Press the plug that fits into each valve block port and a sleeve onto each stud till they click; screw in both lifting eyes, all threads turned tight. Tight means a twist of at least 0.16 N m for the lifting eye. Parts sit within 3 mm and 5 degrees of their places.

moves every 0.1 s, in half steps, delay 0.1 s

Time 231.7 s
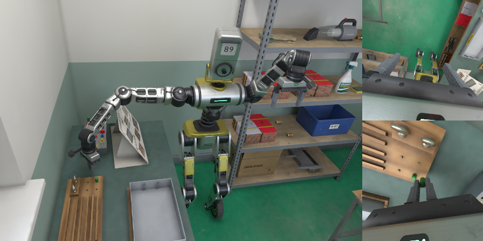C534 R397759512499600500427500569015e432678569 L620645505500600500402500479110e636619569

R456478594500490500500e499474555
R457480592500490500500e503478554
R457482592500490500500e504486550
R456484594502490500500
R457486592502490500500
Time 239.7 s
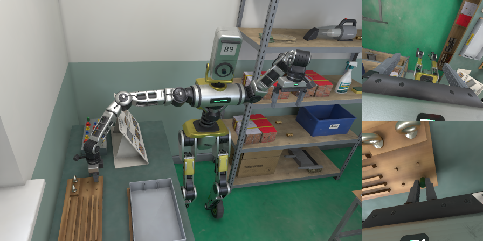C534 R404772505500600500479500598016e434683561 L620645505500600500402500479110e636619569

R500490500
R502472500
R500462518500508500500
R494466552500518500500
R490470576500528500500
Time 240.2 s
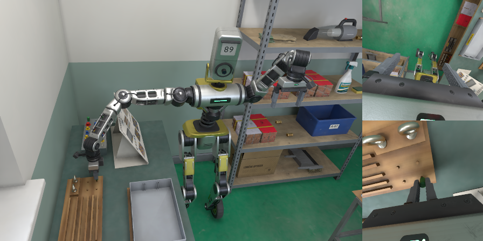C534 R404767506500600500481500598016e433680564 L620645505500600500402500479110e636619569

R491470586500534498500
R491470588500534498500
R490472590500534500500
R490472590500536500500
R490472590500536498500e514462559
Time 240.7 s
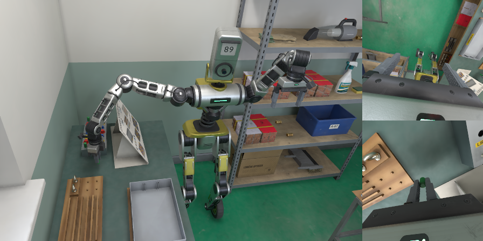C534 R401759529500600500511500599016e434665581 L620645505500600500402500479110e636619569

R491472588500536498500e518466560
R490474590500534500500e521468557
R491478588500532500500
R490484582500530500500
R492492566502524499500
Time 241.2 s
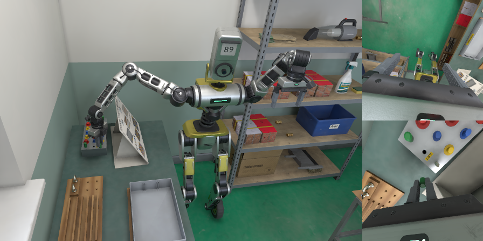C534 R399752554500600499543501590016e439655597 L620645505500600500402500479110e636619569

R495502546502516499500
R497508528
R499510512500502500500
R500506502
hold
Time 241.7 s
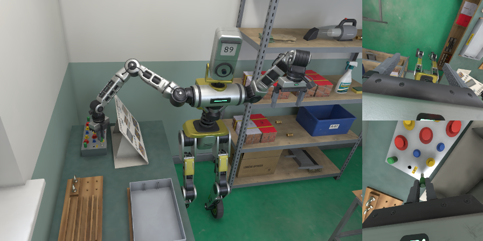C534 R398752565500600500554500584016e441654602 L620645505500600500402500479110e636619569

hold
hold
R498506500
R498514500
R500526500
R500538500500500502500
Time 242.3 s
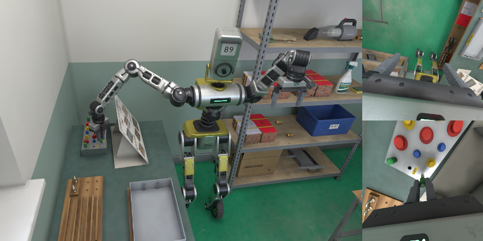C534 R397754565500600500555500584016e441655602 L620645505500600500402500479110e636619569

R500542500
R500538500
R500524500
R500524500
hold
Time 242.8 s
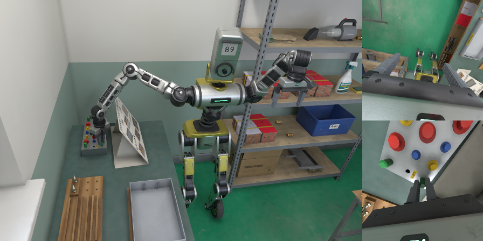C534 R397761565499600499555501584016e439658600 L621645505500600500402500479110e636619569

R500520500
R500506500
R500494500
R500492500
hold
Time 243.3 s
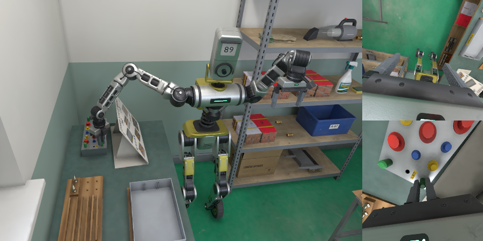C534 R397761565500600500555500584016e439658600 L620645505500600500402500479110e636619569

R500490500
hold
R500498500
hold
hold
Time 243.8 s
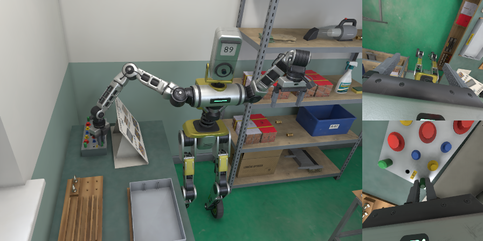C534 R397761565499600500555500584016e439658600 L620645505500600500402500479110e636619569

hold
R500500500
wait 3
R500500500500500500517
hold
hold
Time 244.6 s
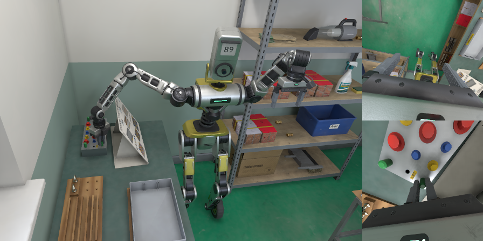C534 R397761565500600500555500584030e439658600 L620645505500600500402500479110e636619569

R500486500
R500464500
R498444500500512498500
R493434494500530498500
R477440486500542500500
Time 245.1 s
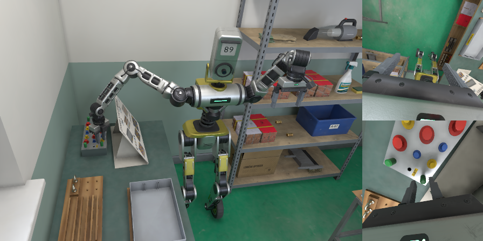C534 R397754565500600500557500582033e441655601 L620645505500600500402500479110e636619569

R461454476500550500500
R446478466500554500500
R441500463500554500500
R439516463500550500500
R441526463500544500500
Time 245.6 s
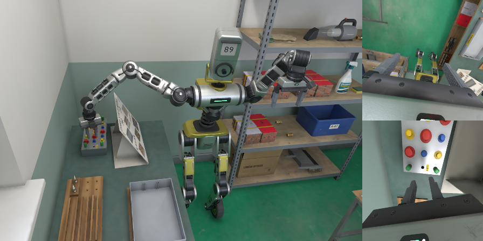C534 R387744559500600500586500552033e438655593 L620645505500600500402500479110e636619569

R446530466500534500500
R455530473500522502500
R466524479500510502500
R476516488
R485510492
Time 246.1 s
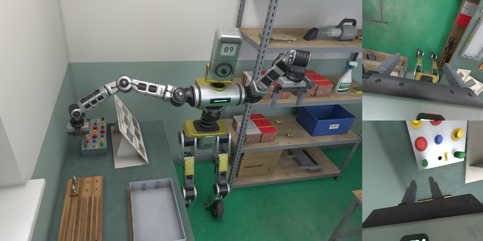C534 R373752550501600500598500521033e433669578 L620645505500600500402500479110e636619569

hold
hold
hold
B504500500
B515500500
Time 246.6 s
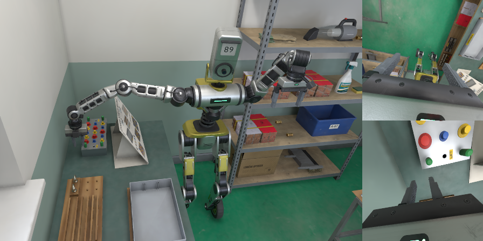C534 R371753549500600500598500521033e432672576 L620645505500600500402500479110e636619569

B529500500
B542500500
B552500500
B558500500
B559500500
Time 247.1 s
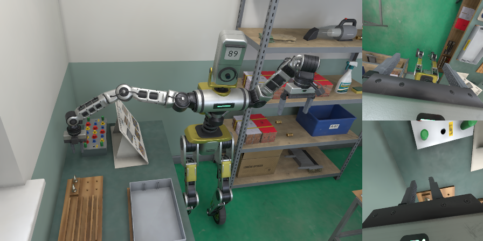C534 R374753532500600500598500521033e436672559 L624645488500600500402500479110e639619552

B556500500
B550500501
B540500501
B528500500
B513500500
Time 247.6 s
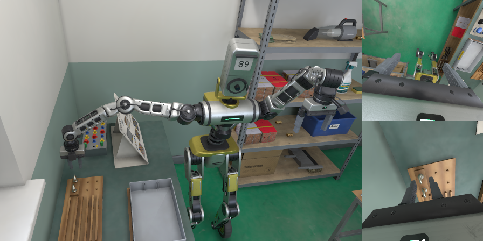C534 R380753505500600500598500522033e442672531 L630645461500600500402500478110e646619524

hold
hold
hold
hold
hold
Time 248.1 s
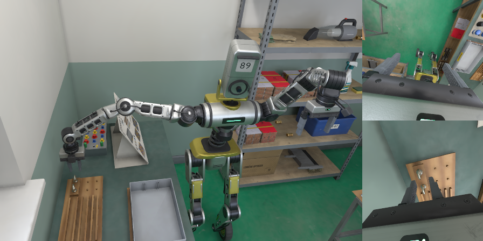C534 R381753500500600500598500522033e443672528 L631645457500600500402500479110e646619521

hold
hold
R500506500e500506500 L500508500e500506500
R500520500e500520500 L500520500e500520500
R500534500e500534500 L500532500e500534500
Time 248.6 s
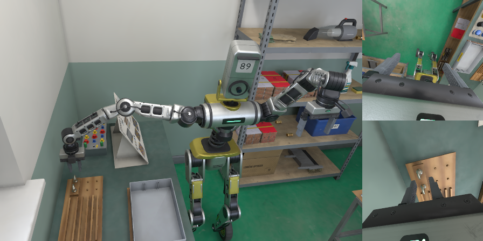C534 R381754500500600500598500522033e443673528 L631646457500600500402500479110e646619521

R500534500e500534500 L500532500e498536500
R500522500e500524500 L500522500e498524500
hold
hold
hold
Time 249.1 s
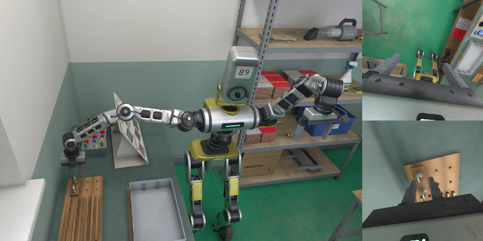C534 R382760500500600500598500522033e443679528 L631652457500600500402500478110e646626521

hold
R487506503
R478510505
R483512502
R494516501
R500528500
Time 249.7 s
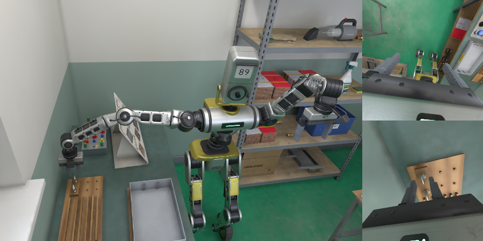C534 R378762501500600500598500522033e443684524 L631652457500600500402500478110e646626521

R500538500
R500536500
R500528500
R500514500
hold
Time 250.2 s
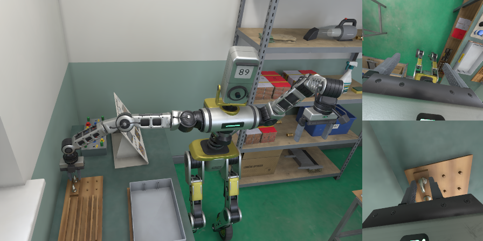C534 R378770501500600500598500522033e443689520 L631652457500600500402500478110e646626521

hold
R498500500500500500468
hold
R500500500
hold
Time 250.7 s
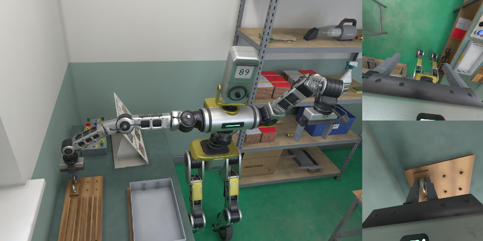C534 R378770501500600500598500522008e443690519 L631652457500600500402500478110e646626521

hold
R500488502
R501474502500496500500
R503470505500470500500
R504474507500438500500
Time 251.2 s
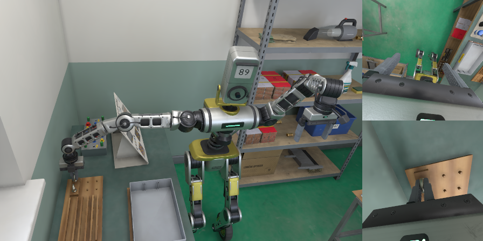C534 R378768501500600500597500523008e443688521 L631652457500600500402500478110e646626521

R508484516500418500500e497480536
R513492524500410500500e499480545
R514494526500408500500
R514492528500408500500
R514492528500408498500
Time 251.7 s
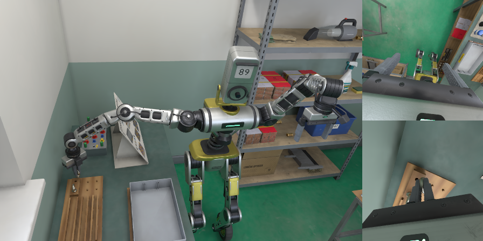C534 R380764505500600500563500577008e443682532 L631652457500600500402500479110e646626521

R514494528500406498500
R514494526500406500500
R514492528500406500500
R514492528500406500500
R514494528500408500500
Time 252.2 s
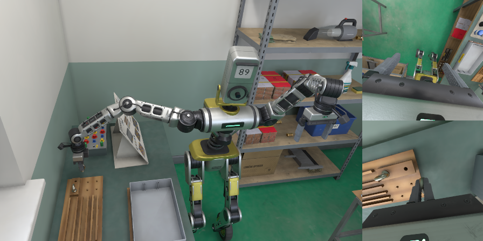C534 R385762513500600500471500596008e444678543 L631652457500600500402500478110e646626521

R514494528500408500500
R514494528500406498500
R514494526500406500500
R514494526500408500500e511494531
R514492528500416500500
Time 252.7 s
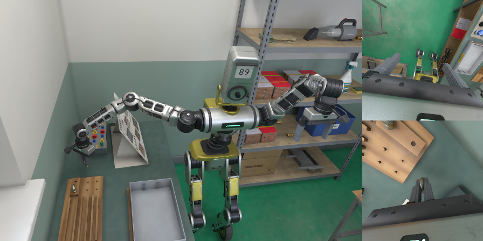C534 R388760520500600500411500546008e447678553 L631652457500600500402500478110e646626521

R514494528500428500500
R514494528500448500500
R514494528500468500500
R513494524500486500500
R510494519
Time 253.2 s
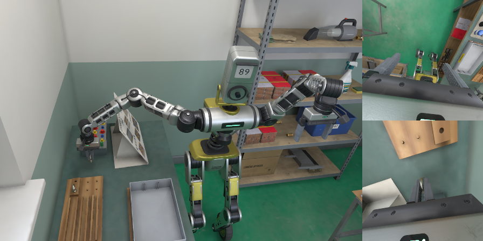C534 R392759529500600500402500481008e450677562 L631652457500600500402500478110e646626521

hold
R501498504
hold
hold
B498500500
B490500500
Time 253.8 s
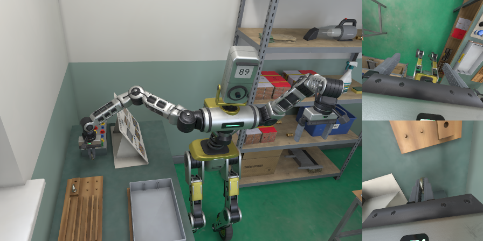C534 R393758531500600500402500479008e452676564 L631652457500600500402500478110e646626521

B476500500
B461500500
B451500500
B448500499
B452500499
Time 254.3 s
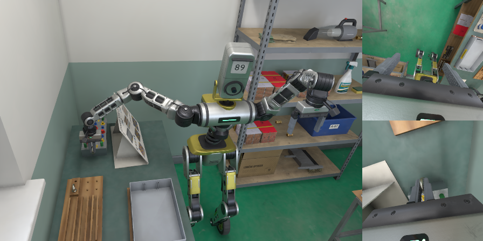C534 R391758543500600500402500479008e448676579 L628652468500600500402500478110e643626536

R500500498 B462500500
B477500500
hold
hold
hold
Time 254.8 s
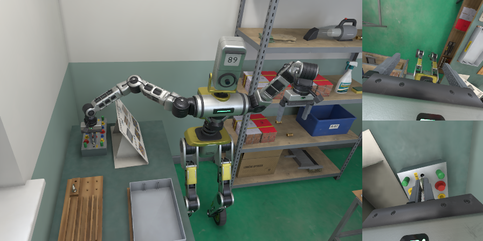C534 R386758564500600499402500480008e445676596 L624652489500600500402500479110e639626553

hold
hold
hold
hold
R500500500500546500500
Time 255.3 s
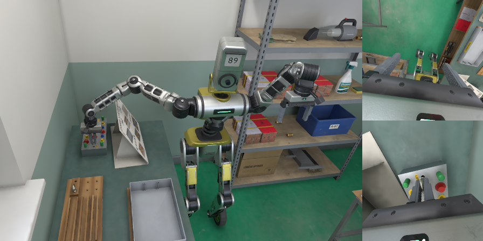C534 R387758563500600500402500480008e445676596 L624652488500600500402500479110e639626552

R500500500500590500500
R500500500500606500500
R500500500500608500500
R500500500500608500500
R500498500500608500500e496478481
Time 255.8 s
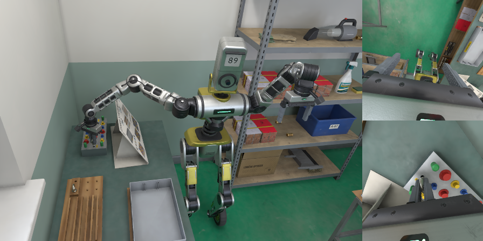C534 R386758563500600500414500551008e444673594 L624652488500600500402500479110e639626552

R500498500498608500500
R500500500498608500500
R500500500500608500500
R500500500500608500500
R500500500500608500500e496478472
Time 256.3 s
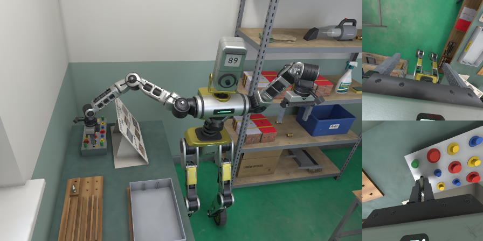C534 R386758563500600500499500600008e444667589 L624652488500600500402500479110e639626552

R502500500500608500500
R500498500500608500500
R500498500498606500500
R500500500500608500500e498496491
R500500500500608500500e500500500
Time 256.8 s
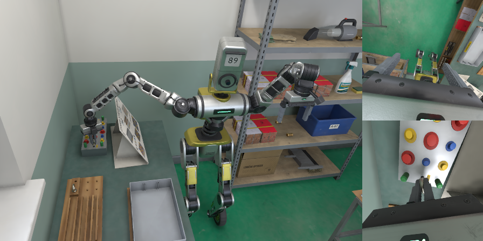C534 R386758563500600500585500553008e443662582 L624652488500600500402500479110e639626552

R500500500500608500500e501502504
R500498500500608500500e501500502
R500498500500608500500e499496494
R500500500500600500500
R500500500500562500500
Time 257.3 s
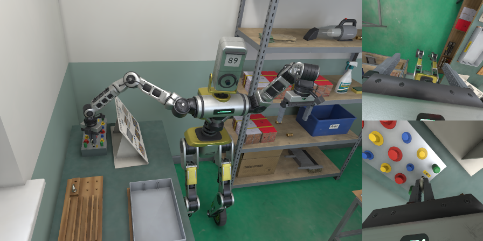C534 R387758563500600500589500455008e443662582 L624652488500600500402500479110e639626552

R500500500500522500500
hold
hold
R500500500500500500536
hold
